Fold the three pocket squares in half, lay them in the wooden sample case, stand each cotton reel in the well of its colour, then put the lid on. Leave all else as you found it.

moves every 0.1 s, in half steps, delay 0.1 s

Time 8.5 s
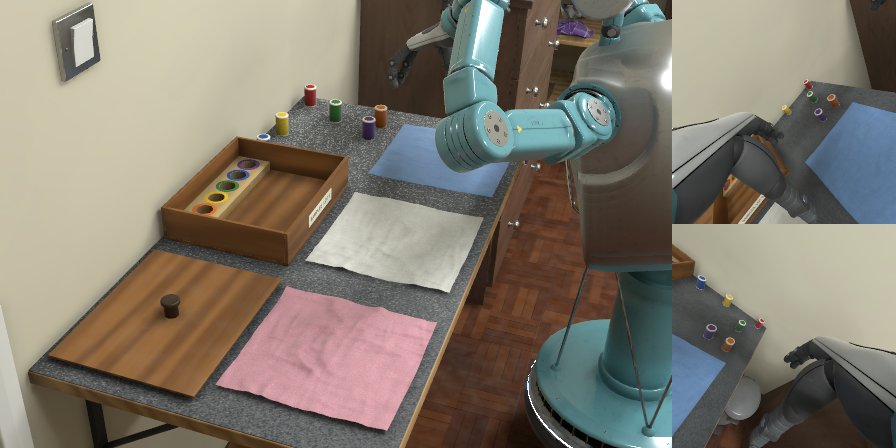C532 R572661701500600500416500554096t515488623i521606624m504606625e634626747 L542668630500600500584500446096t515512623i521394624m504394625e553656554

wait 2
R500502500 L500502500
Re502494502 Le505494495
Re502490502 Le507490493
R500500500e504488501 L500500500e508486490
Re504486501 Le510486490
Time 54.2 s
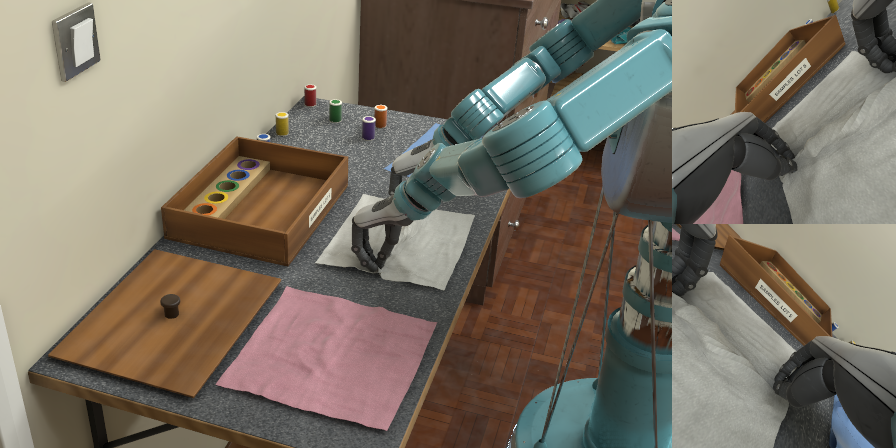C532 R536714599501600500407501537000t517548621i520559623m505545624e607656645 L518713554501600500593499463000t516457625i520444625m504451626e558626485

R502506499
R500500500t498495503i500501502m499501502 L500500500500500500500
Rt498496503
Rt498498502i500500501m500501501
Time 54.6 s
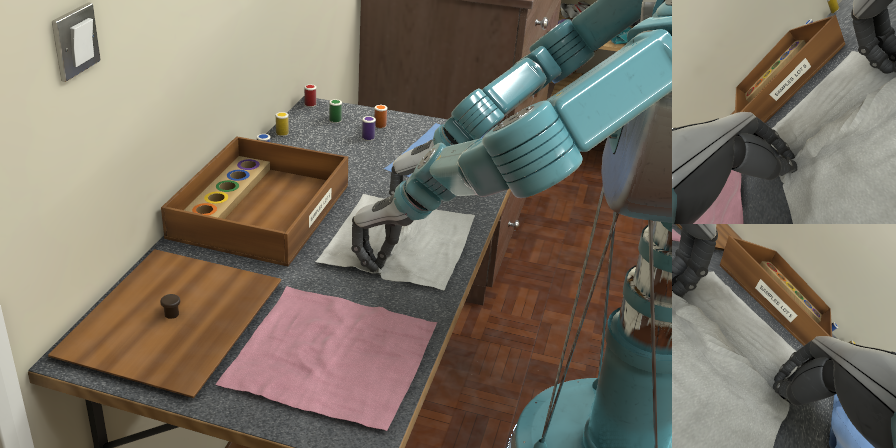C532 R536713599501600500407501537000t516546623i521559625m504545625e607656645 L518713554501600499593499463000t516457625i520444625m504452626e558626485

Rt499501501i501497501
hold
Rt499499500i500494500m500505500
R499502498500500500500t499490500i500501500m500510501 L500498500t500492497i500502500m500499500
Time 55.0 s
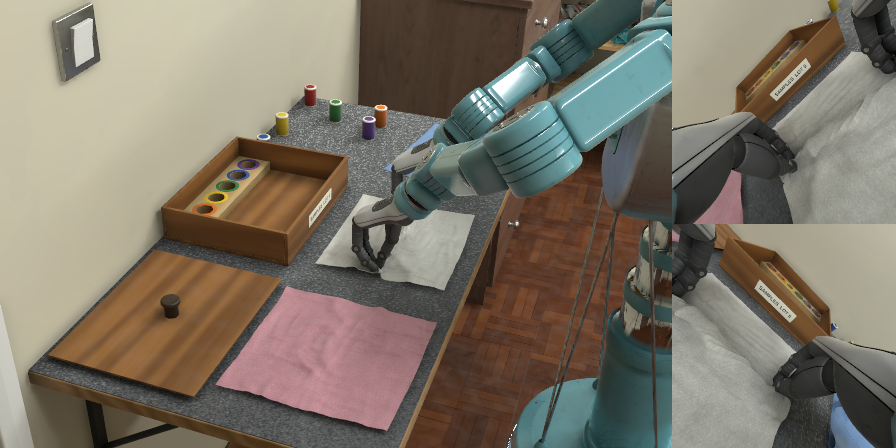C532 R536713599501600500407501537000t517546625i521557626m504546625e607656645 L518713554501600500593499463000t516457625i520444625m504452626e558626485

R499498498t499484500i500508499m500518500e495494504 L500496500t499518502i501481503m500476503
R501494497t499481500i500518500m500520501e490488508 L502492499t499537502i501462502m500459502
R500490500t499479500i500520499m500519500e489486511 L502490499t499545501i500465501m501458500
R500488500501500502500t499480500i500517500m500518500e491488510 L502488499t499535498i500474498m501472497
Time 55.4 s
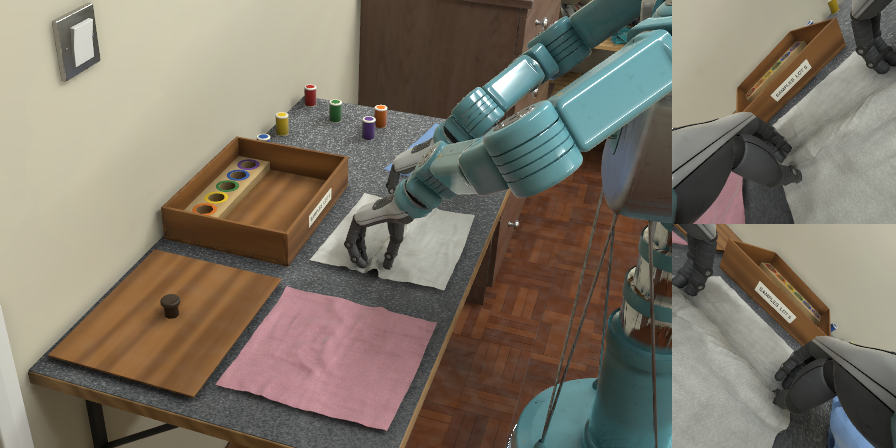C532 R536712599501600500407501537028t515527625i521572626m504568626e605654646 L518712554501600500593499463058t515487627i521412628m504416629e558626484

R501490502t500480500i500515500m500519500e492488507 L502490499t500519497m501484496
Rt500481500i500516500m500518500e493490505 Lm500493498
R500498500t500481500i500517500m500519500 L500498500501500502500i500498499
Rt500485500i500513500m500514500
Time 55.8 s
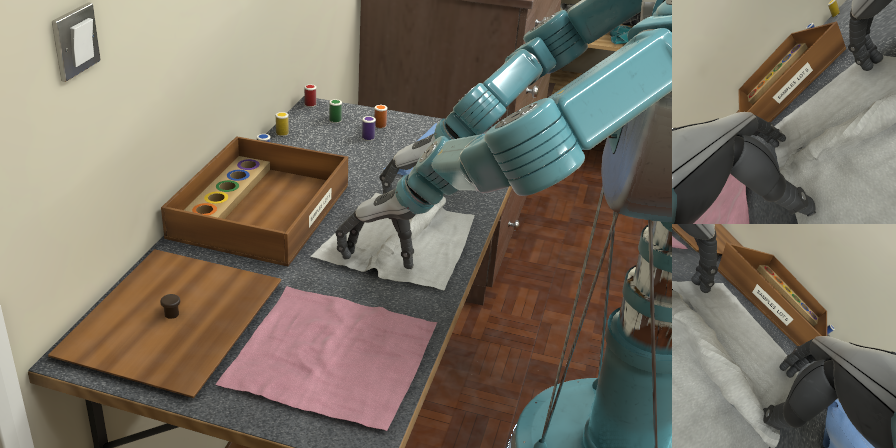C532 R536711599500600500407500537073t515503625i521592626m504591626e604652647 L518710554500600500593500463089t515505625i521401626m504401625e558625484

hold
hold
hold
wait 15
R500500500498500494500
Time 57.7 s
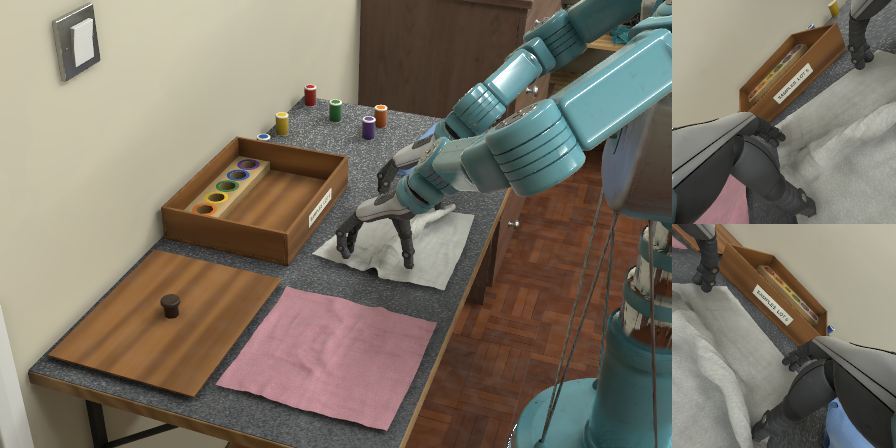C532 R536711599500600500407500537090t515494625i521599626m504599626e604652647 L518710554500600500593500463090t515506624i521401625m504401625e558625484

R498500501496500489500e489488500
R496500501494500485500
R496502501493500483500e485480500
R498500501494500485500
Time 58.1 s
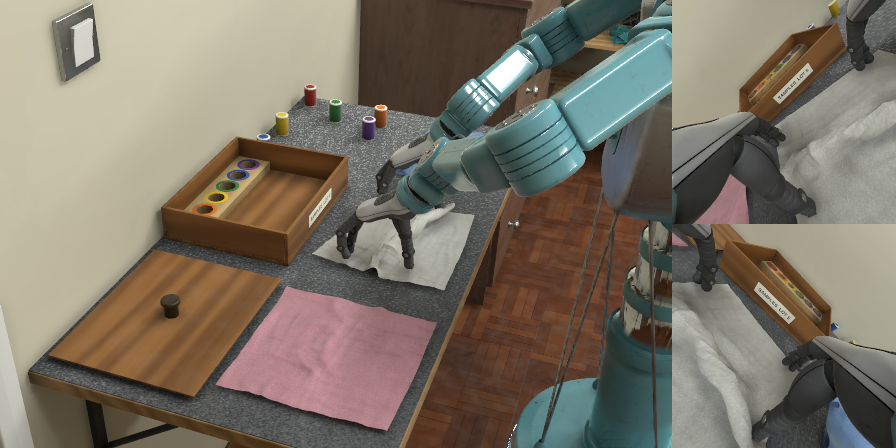C532 R536711599508600497407509536090t515494625i521599626m504599626e602649647 L518710554500600500593500463090t515506624i521401625m504401625e558625484

R498500501495500487500e487482499
R498500501
hold
hold
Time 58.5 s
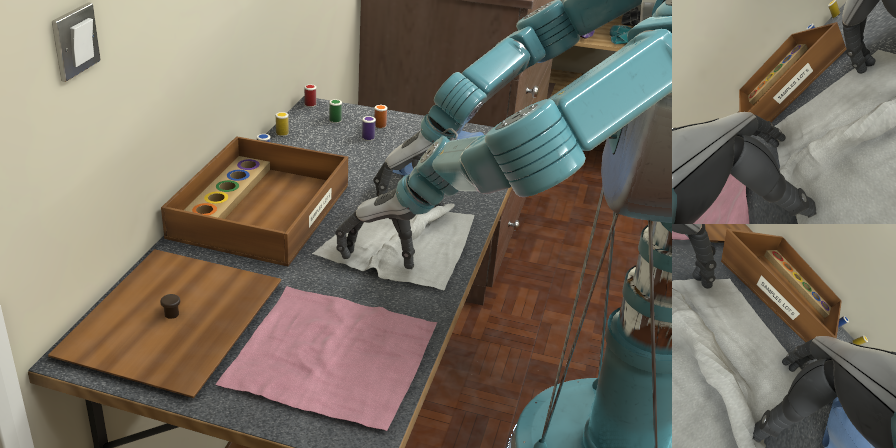C532 R535711599516599494408517536090t515494625i521599626m504599626e600647647 L518710554500600500593500463090t515506624i521401625m504401625e558625484

hold
R500502500
R500504500
R502504499
R500502500t500499500
R494504502t500504501i500497501m500499500
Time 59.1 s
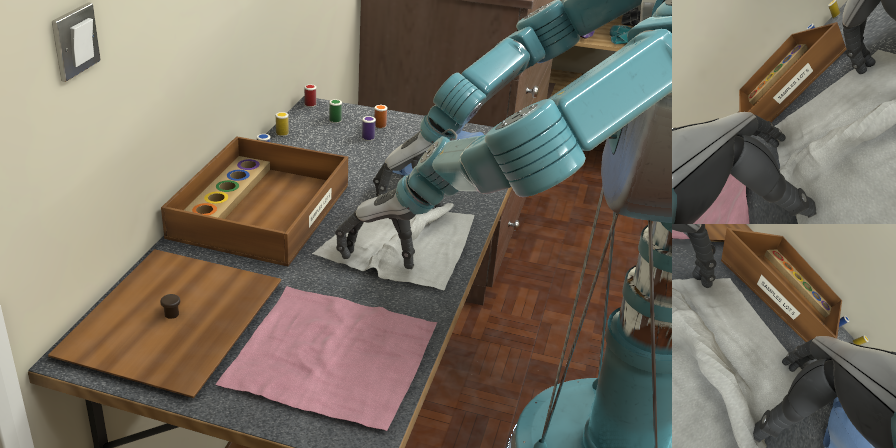C532 R535711599515599494408516536090t515494625i521599626m504599626e600647647 L518710554500600500593500463090t515506624i521401625m504401625e558625484

R488504503t500509502i500494501m500497500
R484504504t500512502i500493501m500497500
R483504505t500508501
R483504505t500503500
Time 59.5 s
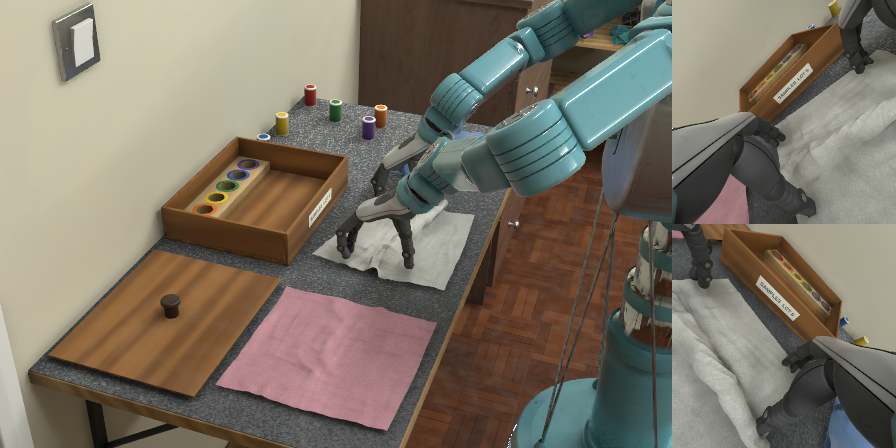C532 R533711600515599494408516536075t515503627i521592627m504594625e599646645 L518710554500600500593500463090t515506624i521401625m504401625e558625484

R481504505t500490498i500510498m500506500
R479504506499498498500i501513498m500508500
R477504507i501514497m500509500
R479506506m500509500
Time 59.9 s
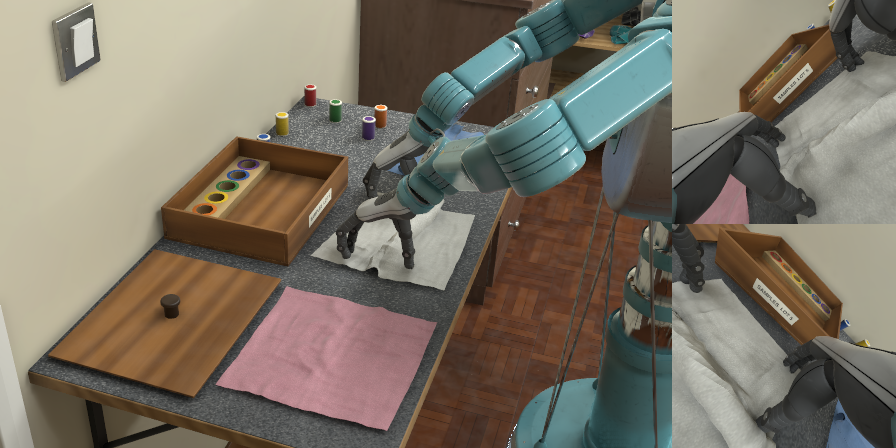C532 R528711601516599494408517535088t515496625i521601625m504596625e598645643 L519710554500600500593500463090t515506624i521401625m504401625e558625484

R481506505i500502499
R481506507i500497501m501509500
R483506507i500496501m501510499
R485504506i500496501
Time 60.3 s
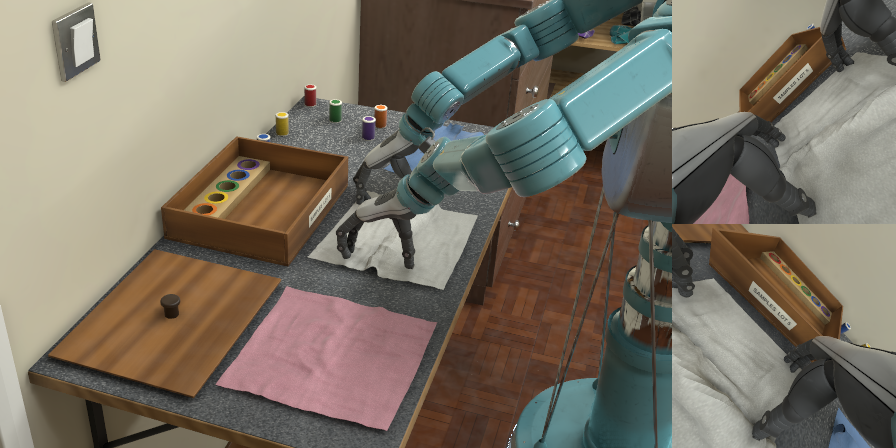C532 R525711601515599494408516536090t515495625i522602625m504597625e597643640 L519710554500600500593500463090t515506624i521401625m504401625e558625484

R490504506m500510500
hold
hold
R499506503m500505500
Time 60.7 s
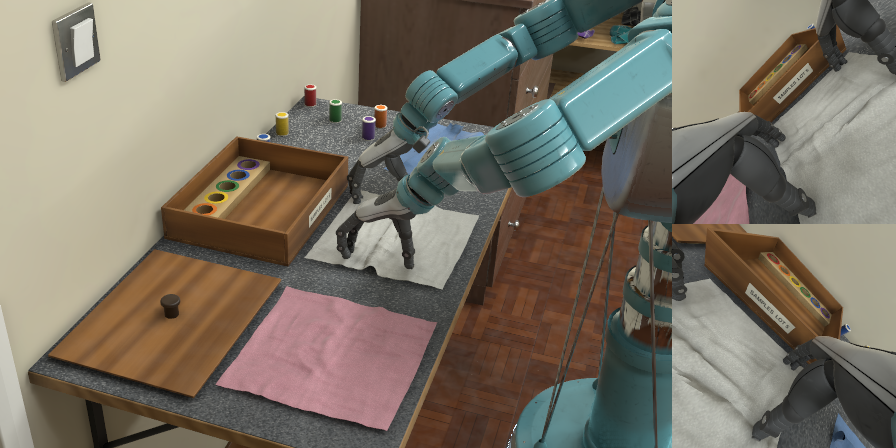C532 R523711602515599494408516535091t515495625i521599625m504601625e596642639 L519710554500600500593500463090t515506624i521401625m504401625e558625484

hold
Rm500504500
R501502502
R503494503500502500500m500504500
R507488502501502502500m500503500e498496518 L498500501
R509484501500500504500m500498500e499494524 L496500501
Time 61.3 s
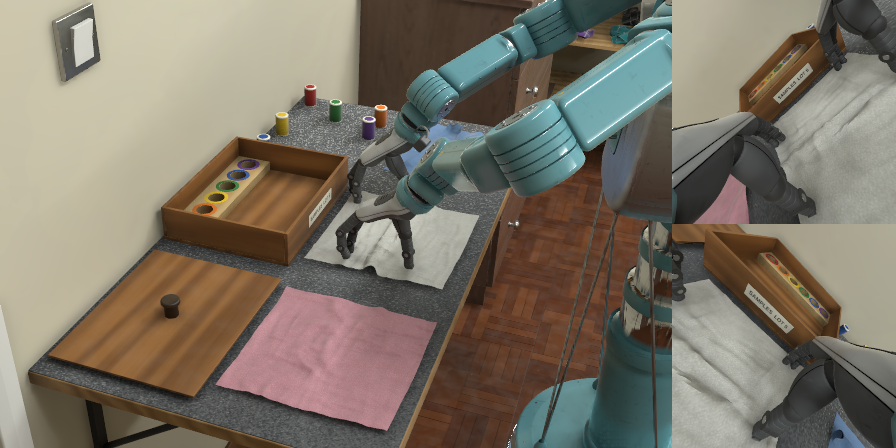C532 R524710602514599495408515536092t515495625i521599625m504605625e596642641 L518710554500600500593500463090t515506624i521401625m504401625e558625484

R513486499500500506500m500495500e501502523
R514494499502500506500 L499500503
R518500497502500506500 L497500503
R523500498503500507500
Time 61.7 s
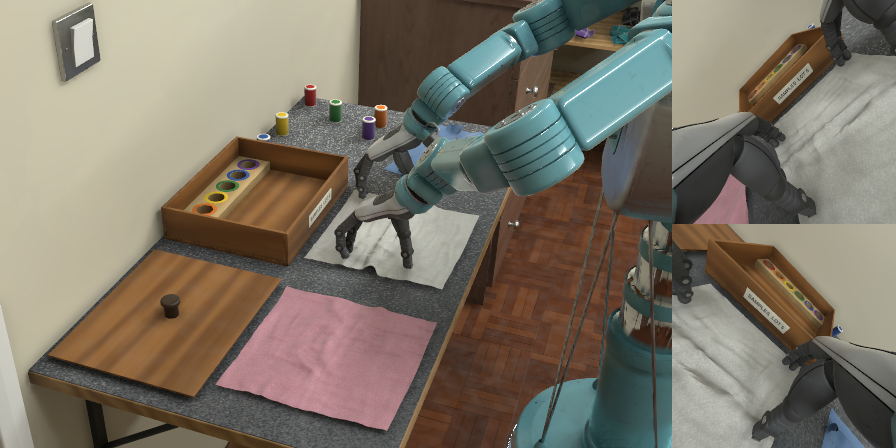C532 R527708602509600496407510536090t515495625i521599625m504600625e597643645 L518710554500600500593500463090t515506624i521401625m504401625e558625484

R525502499504500509500 L496500501
R525502497503500507500
R522504496502500506500 L496500501
R520506496502500506500 L496500501501498497500
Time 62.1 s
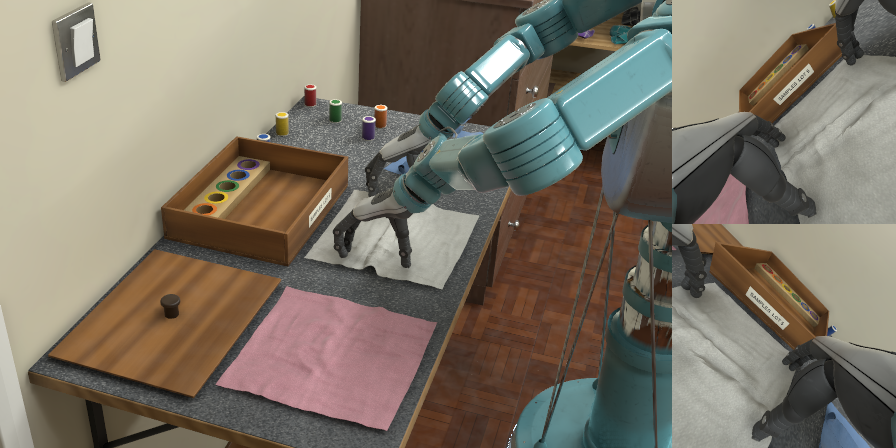C532 R532709601503600498407504537090t515495625i521599625m504600625e600646649 L517710555500600500593500463090t515506624i521401625m504401625e558625485

R516508498502500506500
R513512499 L499500503500500500500
R508510499
R504506499
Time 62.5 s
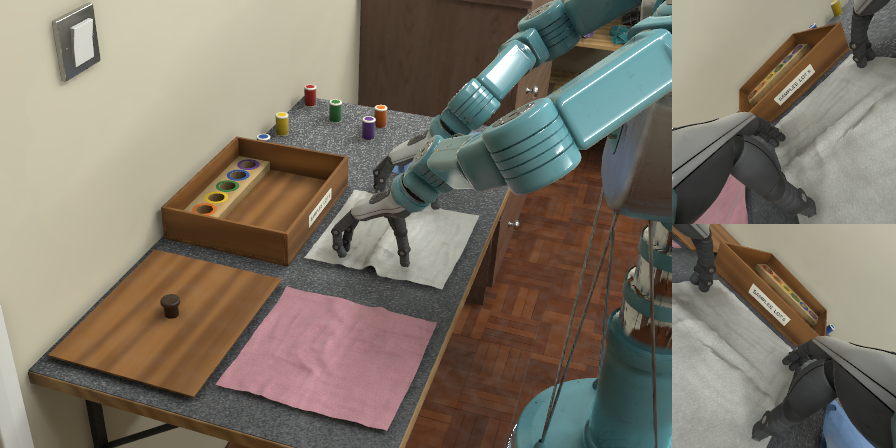C532 R535711601501600499407501537090t515495625i521599625m504600625e601648650 L517710555501600500593500464090t515506624i521401625m504401625e558625485

hold
hold
hold
R500504500 L500506500
R500512500 L500514500
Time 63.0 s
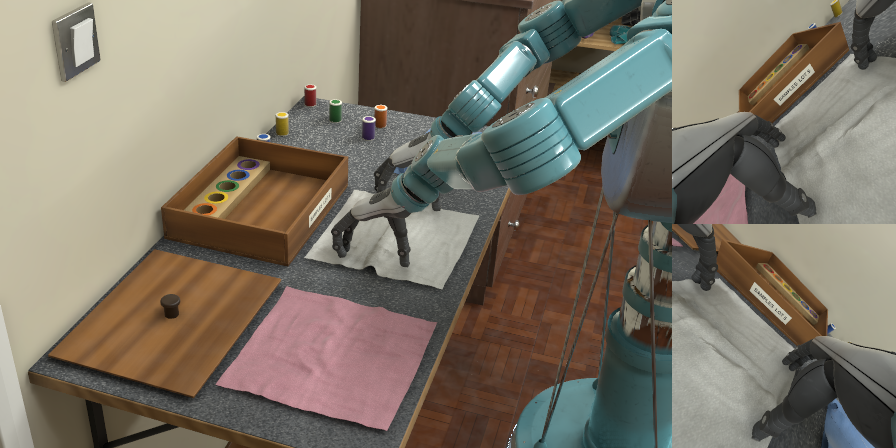C532 R535711601501600499407502537090t515495625i521599625m504600625e602648650 L517711555501600500593500464090t515506624i521401625m504401625e558625485

R500518500 L500518500
R500514500 L500516500
R500508500 L500514500
R502508499500500500500 L500512500
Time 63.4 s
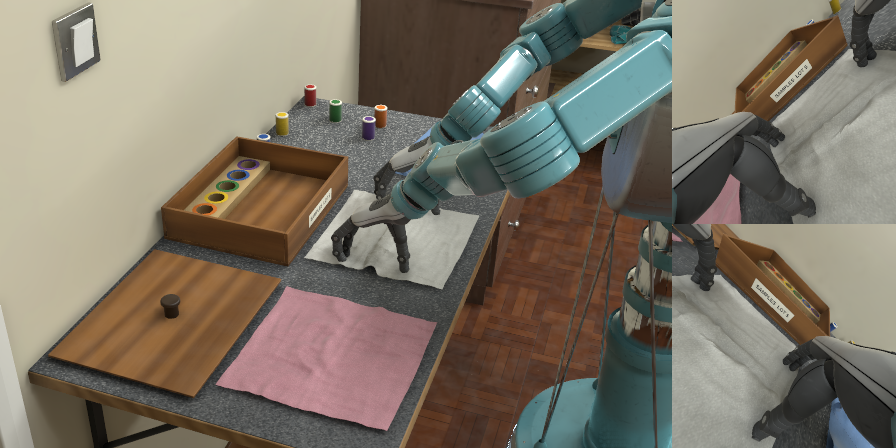C532 R535713601501600499407501537090t515495625i521599625m504600625e602649649 L517714555500600500593500464089t515506624i521401625m504401625e558627486

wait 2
R500508500 Lm500498501
Rm500499501 L501508497t500499500
hold
Lm501498501
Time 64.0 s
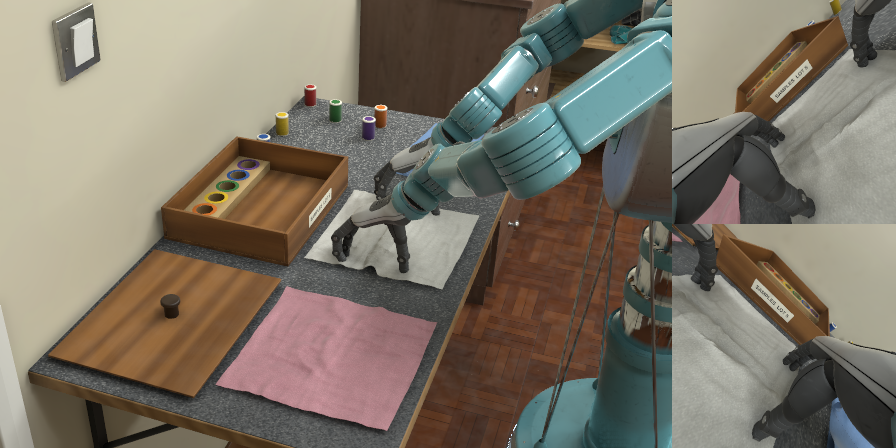C532 R534713601500600500407500537090t515495625i521599625m504599625e602649649 L517714555499600501593501464090t515506624i521401625m504402625e558627486

hold
Lm501497500
hold
Rt500503499i500494500m500494500 Lt500494500i500505500m500504500
L500506500m500505500
R503506501t500503499i500495500 Lt500494500i500505500m500506500
Rt500505500i500495500m500494501 L502508499t500494500i500505500m500506500
Rt500507500i500495500m500494501 Lt500493500i500505500m500506501
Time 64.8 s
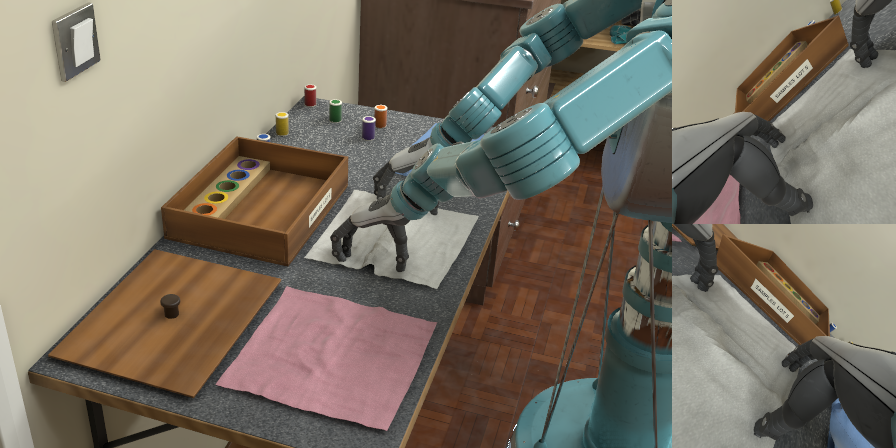C532 R534713601500600500407500537081t515499624i521592625m504598625e602649649 L516714555499600501593501464080t515501624i521407625m504404624e558627486

R502508499t500507500i500495500 Lt500493500i500505500m500506501
Rt500506500i500495500m500494500 Lt500493501i500505500m500506501
Rt500506500i500495500 L503508497t500493500i500505500
Rt500506500i500495500 Li500505500
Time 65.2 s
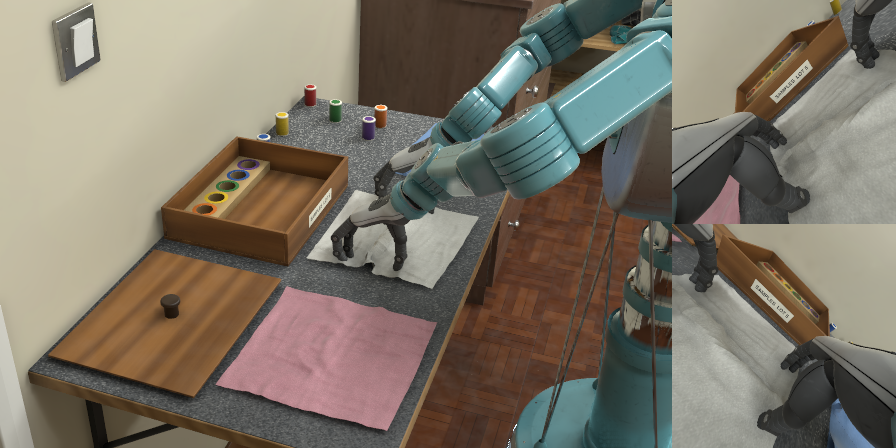C532 R534714601500600500407500537070t515506624i521586625m504596625e602649649 L516714556499600501593501464071t515496624i521413625m504406625e558627486

Ri500495500m501499501 Lt500495500i500505500m500505500
Rt500505500i500495500 L503508497t500494500i500505500
Rt500505500i500495500 Li500505500m500505500
Rt500504500i500495500 Li500505500m500505500
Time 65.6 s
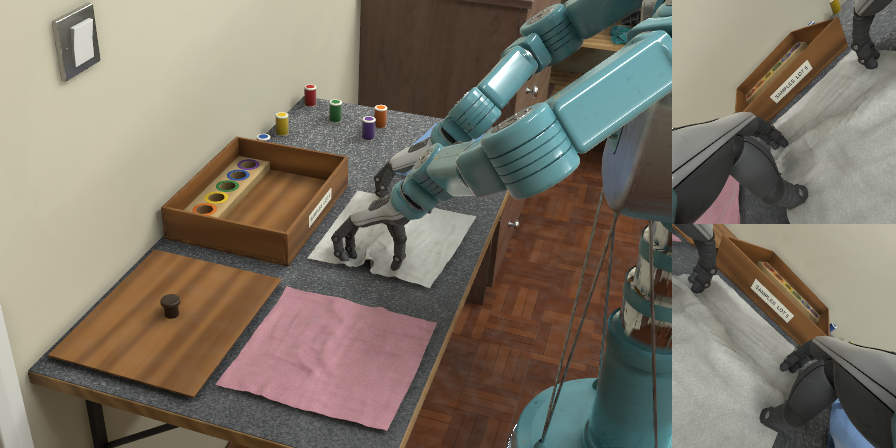C532 R534713601500600499407500537063t515511624i521582625m504595625e602649649 L516714555500600501593501464063t515491624i521417625m504409625e558627486

Rt500504500i500495500 Lt500495500i500505500m500505500
Rt500504500i500495500 Li500505500m500505500
Ri500495500 Lt500495500i500505500m500505500
R504506499t500503500i500495500 Li500505500m500505500
